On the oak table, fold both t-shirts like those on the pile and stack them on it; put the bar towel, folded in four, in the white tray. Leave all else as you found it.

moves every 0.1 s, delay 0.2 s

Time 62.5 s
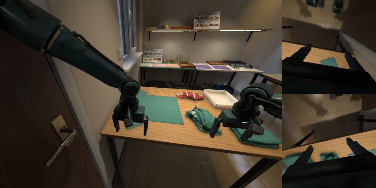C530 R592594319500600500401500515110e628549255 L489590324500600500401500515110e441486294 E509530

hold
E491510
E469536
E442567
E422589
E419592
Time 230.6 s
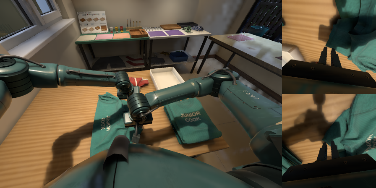C546 R497617307497599514401500483013e570556319 L488617348516594529401516502013e419535299 E490546

R501516500 L500515499
R501515500 L500514499
R501511500 L500511500
R500508499 L500508500
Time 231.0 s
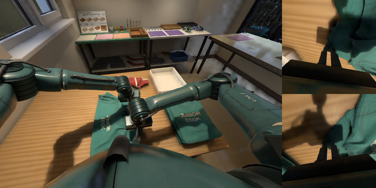C546 R497623307498599514401500483013e570559318 L488623348516595529401516502013e420538300 E490546

R500505500 L500504500
Le503497501
hold
hold
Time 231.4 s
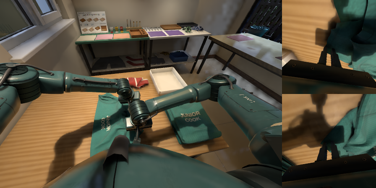C546 R497625308497599515401500483013e570561318 L488625348516594529401516502013e421541300 E490546

R502504497499501500500 L501502502499499499500
R505504494499503500500 L503502506499498499500
R508504490498506500500 L506502509499496499500
R511504487498508500500 L508502511499495499500
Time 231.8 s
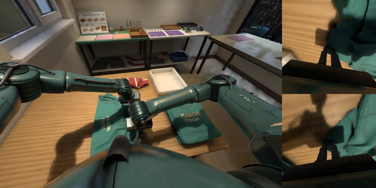C546 R498626307497599514401499484013e571561318 L489626349516595529401516501013e422540300 E490546

R512504486498508501500 L509503512499495498500
R513504487498508501500 L509503512499495498500
R513504488498509500500 L509502511499495498500
R513504489498509500500 L510503511499496498500
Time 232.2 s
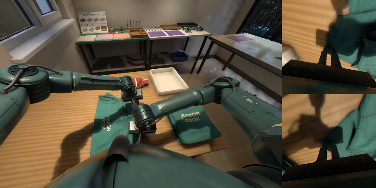C546 R502626302497599513400498495013e574563316 L492626354515595529402518494013e426542301 E490546

R513504489498508500500 L510503511499495498500
R513504489498508500500 L511503511499495498500
R513504491498509500500 L511503511499495498500
R513504492499509501500 L512503510499494498500
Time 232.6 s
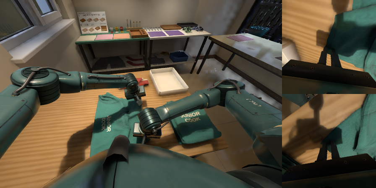C546 R507626298498599511400497507013e578564315 L496626359515595528403520487013e431544302 E490546

R514504492499509501500 L513503509499494498500
R515504492499509500500 L513503509499494498500
R515504493499510500500 L513503509499494498500
R515504494498509500500 L514503509499494498500
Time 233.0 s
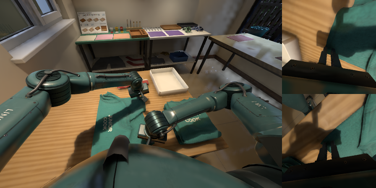C546 R512626294497599510402495521013e583565312 L501626363515595529405522478013e438547302 E490546

R513504496498507500500 L512503507499495498500
R510504497499505500500 L509503504499496498500
R506504498500503500500 L505503502
R503504499
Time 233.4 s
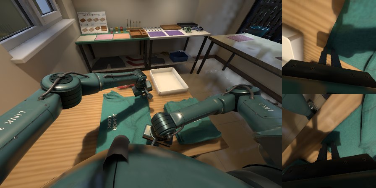C546 R517626292498600509405495532013e589566310 L505626366515595529408524470013e445549302 E490546

hold
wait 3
R503504498 L501503502
R504503496499501500500 L501503504
R504501497499502501500 L501500503
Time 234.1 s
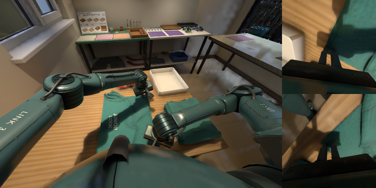C546 R517626292498600509406495534013e590566309 L506626367515595529408524469013e446550302 E490546

R502497500499503503500 L500496501
R501490502499503504500 L498490499
R500485504499503504500 L497485498e491486502
R499485504499503503500 L497484497
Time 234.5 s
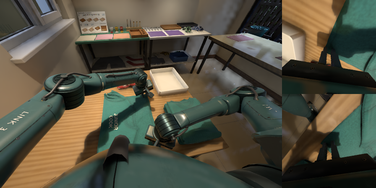C546 R518625291496600508407493536013e592565307 L506625367516595528408524469013e447550302 E490546

R500487504499503502500 L495487496
R500490504499504503500 L492489492499501501500
R500492505498506505500 L487489487499501502504
R501492507496509507500 L481486479498502502500
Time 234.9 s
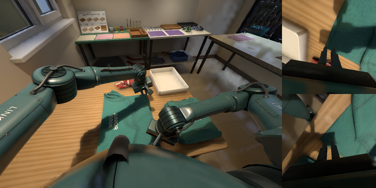C546 R518618292492599507409490540013e595562307 L504618366516595528408525469013e442544303 E490546

R501491510494512509500 L475484474496502502507
R501492512494513510500 L474485473496502503500
R500493512494513510500 L477487473496503503503e473483494
R499494513494513510500 L480490473496503503500e478483494
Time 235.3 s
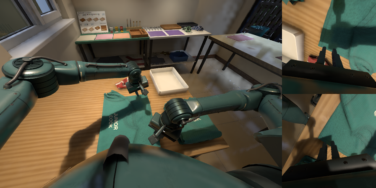C546 R519614296482598503417483553013e603559303 L496612358514596525407521471020e431537302 E490546

R498496514494513510500 L482493475496502503500
R497497515494513510500 L487496476496502503500
R497498515493513509500 L491498477495503503504
R496500515492512509500 L494500479495503504500
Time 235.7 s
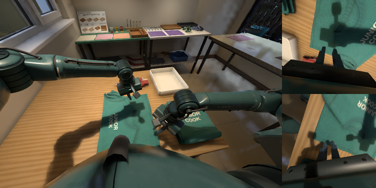C546 R518612301468595499432477570013e610557296 L487607346510597520405516473023e420530299 E490546

R495501516491512508500 L497502480496502503500
R495503517490512508500 L499505480495502503500
R495505517489511508500 L499508481495503503504
R494507519489511508500 L499511481495503503500
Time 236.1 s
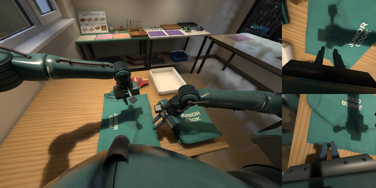C546 R516611308455589495450479584013e613557293 L485607336506599513403510476027e417529298 E490546

R493509520490511507500 L499513482495502502500e502503501
R493511521490512507500 L500516482495502502500
R493512521490511507500 L501517483496503502500
R494510518492509506500 L501516487497502502500
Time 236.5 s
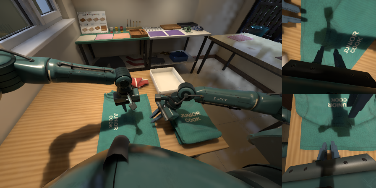C546 R514614316443582490468489594013e613559293 L484611328503600505402504479031e418530298 E490546

R495507513494507505500 L501512491498501502503
R497504507 L501506495499501501500
L500502499
R500500500500500500500
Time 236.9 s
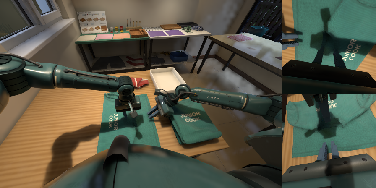C546 R511618324434575488482499598013e610564294 L485618322500600501402500482033e420533299 E490546

hold
hold
hold
R500502500 L501503500
R500504500 L503506500
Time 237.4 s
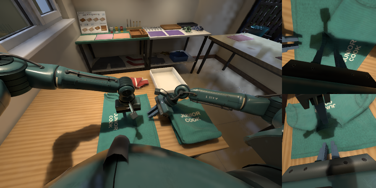C546 R511619325434574488482500598013e610564294 L485619322500600500402500483034e420534299 E490546

R500507500 L504509501
R500509500 L504510501
R500510500 L503511500
R500509499 L501512500
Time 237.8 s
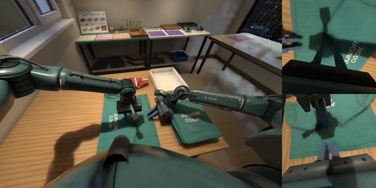C546 R511621325434574488482500598013e609565294 L486621322500600500402500483034e421535300 E490546

R500507499 L500510500
R500506500 L500507500
hold
L500502500
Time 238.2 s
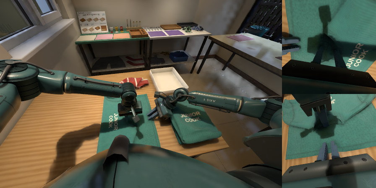C546 R511623325434574489482499598013e609566294 L486626322500600500402500483034e422539300 E490546

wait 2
L498502500499500500495
L497502500499500500490
L496502499
L496502499500500499493
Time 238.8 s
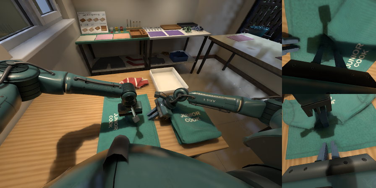C546 R510623325433574489482499598013e609566294 L486626322499600500402499483030e422539300 E490546

L496502499e496496499
Re499498502 L496502500500500500495
L496502500
L496502500499500500493
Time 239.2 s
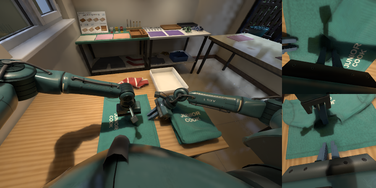C546 R511623325433574489482499598013e609566294 L484626322500600500402500483015e421538300 E490546

L495502499499500500493
L495502499
L494502500
L494502500
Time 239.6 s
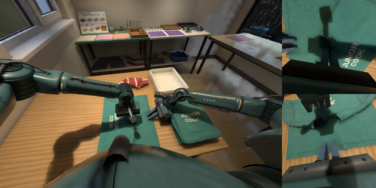C546 R510624325433573489482499598013e609566294 L483626322500600500401500483006e420538300 E490546

hold
hold
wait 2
L496499500
L495494499
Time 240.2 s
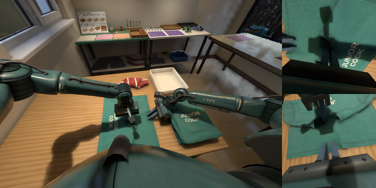C546 R510624325433573489482499598013e609566294 L482626322501600500401501483006e419538299 E490546

L495489499
L494485500
L494483500
L495483500500500501495
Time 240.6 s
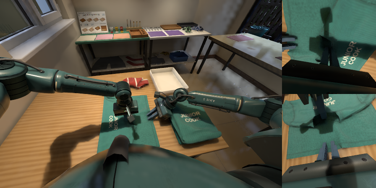C546 R510623325433573489482499598013e609566294 L482623321501600500401501483007e418536299 E490546

L497486500
L498491500
L499495501
hold
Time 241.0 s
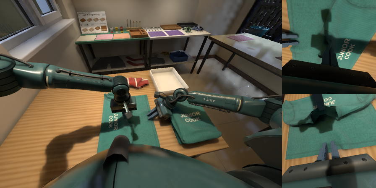C546 R510624325433573489482499598013e609566294 L480616321500600500401500483002e415532298 E490546

hold
hold
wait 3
L497494500
L493486499
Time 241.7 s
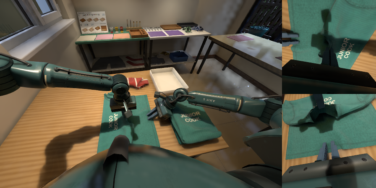C546 R510624325433573489482499598013e609566294 L480615321500600500401500483002e415531298 E490546

L488478498
L484473498e484481490
L481474498
L479477498
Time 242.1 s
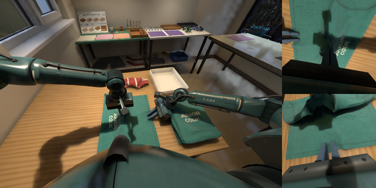C546 R510624325433573489482499598013e609566294 L476608320500600500401500483002e411528296 E490546

L477479497500500499500
L475481496500500497500
L473483496500500496500
L471485496501500497500
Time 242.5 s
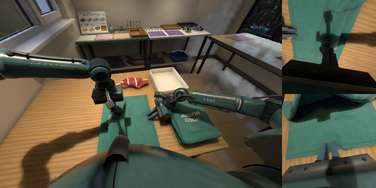C546 R510623325433573489482499598013e609566294 L466598319501600500401501483002e402522290 E490546

L470489496501500497500
L469492496500500496500e474500473
L469497496500500495500e474503471
L470501496501500494500e474508469
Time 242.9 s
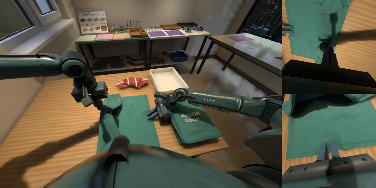C546 R510623325433573489482499598013e609566294 L453592317507600502402507483002e389521279 E490546

L470505495501500493500e475511467
L469506496501500493500
L470508496501500493500
L471509497501500493500
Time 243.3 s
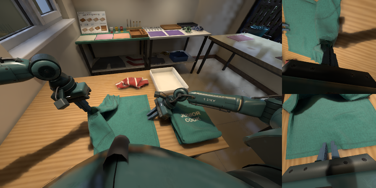C546 R510623325433573489482499598013e609565294 L440592315517599503403517483002e377523265 E490546

L472512497501500494500
L474515497501499494500
L476519497501499493500
L476522497501500493500
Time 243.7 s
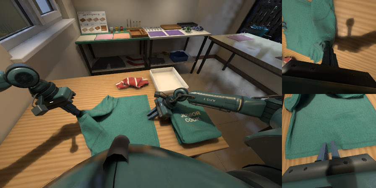C546 R510623325433573489482499598013e609565294 L427597313527596505405527483002e370529251 E490546

L477523497501500494500
L479523497501500495500
L481525498501500496500
L483525498501500497500
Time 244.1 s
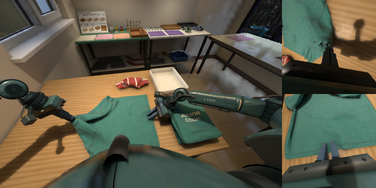C546 R510623325433573489482499598013e609565294 L417606311536593506409537483002e367535242 E490546

L487522498501500497500e499503498
L491516499
L495508500500500499500
hold
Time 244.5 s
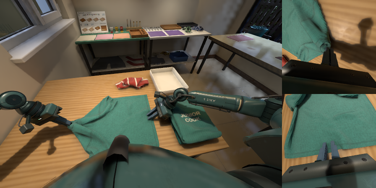C546 R510623325433573489482499598013e609566294 L410616310541591507411542484002e366538239 E490546

hold
hold
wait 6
L499503500
L498506500
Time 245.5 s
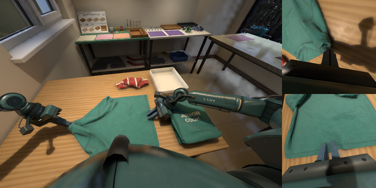C546 R510623325433573489482499598013e609565294 L409617310542591507411542484002e366538240 E490546

L496510500
L494511500
L495510500
L497507500500500500511
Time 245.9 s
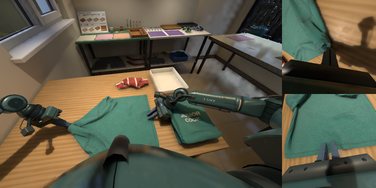C546 R510623325433573489482499598013e609565294 L408621309542591507411542484002e366539240 E490546

L499504500
hold
hold
L500500500500500500513
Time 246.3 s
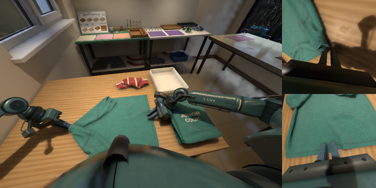C546 R510623325433573489482499598013e609565294 L407623309542591507411542484013e367540240 E490546

hold
hold
L500500501
hold
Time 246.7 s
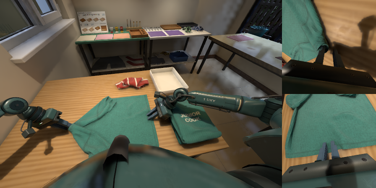C546 R510623325433573489482499598013e609565294 L406623309542591507411542484026e367540240 E490546

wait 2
L495490499499500502503
L490480498499499503505
L490475499499497504500
L493477499497494505500
L498481500496490506500
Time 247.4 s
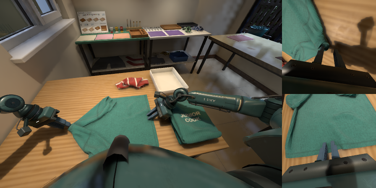C546 R510623325433573489482499598013e609565294 L404619309539592507410540484031e366539238 E490546

L505486500495487506504
L509489499495486505500
L512491499495486505500
L514492499495486505500
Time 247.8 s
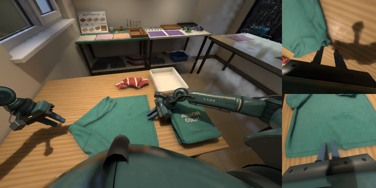C546 R510623325433573489482499598013e609565294 L403610308531595507410531469035e366536236 E490546

L516494498495485505503
L517495498495485505500e502494511
L518496498495485505500e504492516
L518498498495485504500
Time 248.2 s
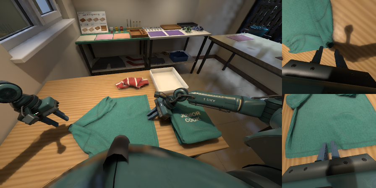C546 R510623325433573489482499598013e609565294 L409606307522597506417521448038e366535239 E490546

L518500498496486505504
L519502498496486506500
L522504498497485506500
L524506498498485506500
